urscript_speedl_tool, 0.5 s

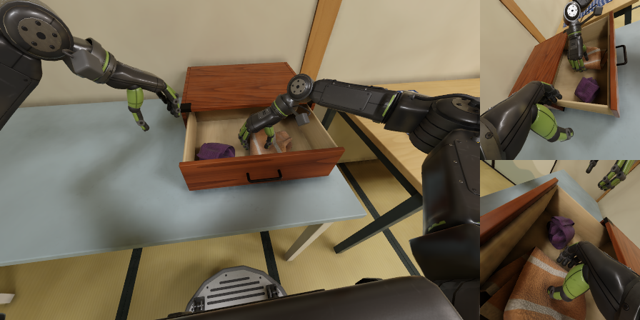R 54 413 423, -4 100 -1, -100 -4 -4, 53, tips 15 10 124, 21 77 125, 4 78 125, -13 80 122, -27 86 110. L -198 255 359, 0 100 0, -70 0 -71, 66, tips 15 -6 125, 21 -87 126, 4 -87 125, -13 -87 122, -28 -90 109. Base. Head -8 49. Camera 463, 0 76 65, 100 0 0

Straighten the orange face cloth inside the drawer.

speedl(in_tool([-0.001, -0.012, -0.001, 0.00, 0.00, 0.00]), a=5) # right
rq_move(159) # right
set_thumb([0.000, 0.010, 0.000]) # right
set_index([0.000, -0.015, 0.000]) # right
set_middle([0.000, -0.015, 0.000]) # right
set_ring([0.000, -0.018, -0.002]) # right
set_little([0.000, 0.000, 0.000]) # right
speedl(in_tool([0.000, 0.000, 0.000, 0.00, 0.00, 0.00]), a=5) # left
rq_move(79) # left
set_thumb([0.000, 0.000, 0.000]) # left
set_index([0.000, 0.000, 0.000]) # left
set_middle([0.000, 0.000, 0.000]) # left
set_ring([0.000, 0.000, 0.000]) # left
set_little([0.000, 0.000, 0.000]) # left
set_base([0.000, 0.000, 0.000])
set_head([0.00, 0.00])
